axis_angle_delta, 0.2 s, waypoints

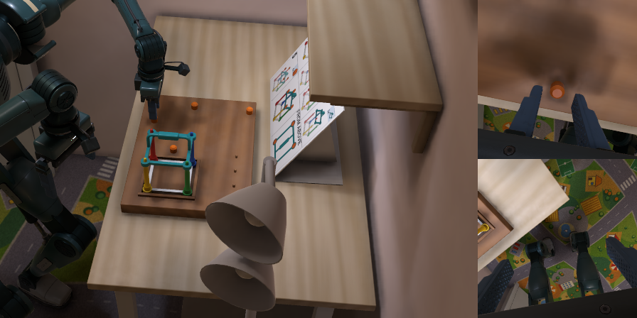R 412 -59 316, 0 0 -100, 0 -100 0, 110. L 295 395 77, 0 1 -100, 43 -91 0, 36. Base. Camera 1065 -677 1262, -29 63 -72, 88 47 5

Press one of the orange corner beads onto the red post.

right position: 0.0 0.0 0.0
left position: 0.0 0.0 0.0; rotation: 0.80 -0.32 0.51 0.1
base: 0.0 0.0 0.0
